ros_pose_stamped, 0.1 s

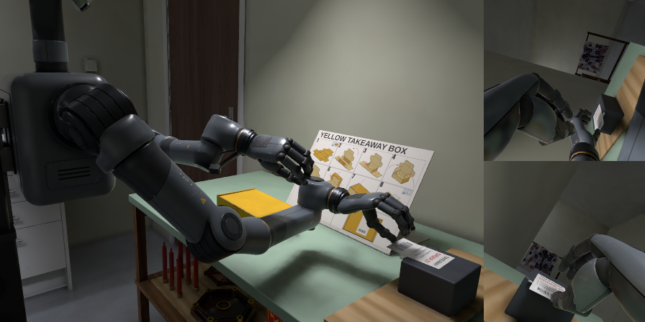R 641 -468 919, 21 -72 -66, 2 -67 74, 31, tips 16 23 123, 26 72 125, 6 69 124, -15 75 122. L 480 -311 1030, 63 -41 -66, 8 88 -47, 5, tips 17 -36 124, 24 -58 125, 6 -57 124, -14 -58 121. Base. Camera -108 -876 1261, 58 78 -23, 80 -60 2
right_pose: {position: {x: 0.6414, y: -0.4679, z: 0.9192}, orientation: {x: 0.909, y: 0.054, z: 0.091, w: 0.404}}
right_gripper: {position: 0.0314}
right_thumb: {thumb_x: 0.0162, thumb_y: 0.0225, thumb_z: 0.1234}
right_index: {index_x: 0.0258, index_y: 0.0717, index_z: 0.1249}
right_middle: {middle_x: 0.0056, middle_y: 0.0691, middle_z: 0.1240}
right_ring: {ring_x: -0.0151, ring_y: 0.0747, ring_z: 0.1219}
left_pose: {position: {x: 0.4797, y: -0.3112, z: 1.0304}, orientation: {x: -0.044, y: 0.910, z: -0.241, w: 0.333}}
left_gripper: {position: 0.0050}
left_thumb: {thumb_x: 0.0170, thumb_y: -0.0360, thumb_z: 0.1238}
left_index: {index_x: 0.0245, index_y: -0.0578, index_z: 0.1249}
left_middle: {middle_x: 0.0056, middle_y: -0.0571, middle_z: 0.1245}
left_ring: {ring_x: -0.0135, ring_y: -0.0578, ring_z: 0.1212}
base: {forward: 0.0000, left: 0.0000, turn_left: 0.000}

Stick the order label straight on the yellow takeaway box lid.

right_pose: {position: {x: 0.6429, y: -0.4660, z: 0.9193}, orientation: {x: 0.909, y: 0.055, z: 0.092, w: 0.403}}
right_gripper: {position: 0.0486}
right_thumb: {thumb_x: 0.0193, thumb_y: 0.0124, thumb_z: 0.1226}
right_index: {index_x: 0.0265, index_y: 0.0769, index_z: 0.1251}
right_middle: {middle_x: 0.0056, middle_y: 0.0776, middle_z: 0.1239}
right_ring: {ring_x: -0.0158, ring_y: 0.0774, ring_z: 0.1214}
left_pose: {position: {x: 0.4985, y: -0.2655, z: 1.0332}, orientation: {x: -0.161, y: 0.926, z: -0.202, w: 0.274}}
left_gripper: {position: 0.0056}
left_thumb: {thumb_x: 0.0171, thumb_y: -0.0358, thumb_z: 0.1238}
left_ring: {ring_x: -0.0139, ring_y: -0.0574, ring_z: 0.1212}
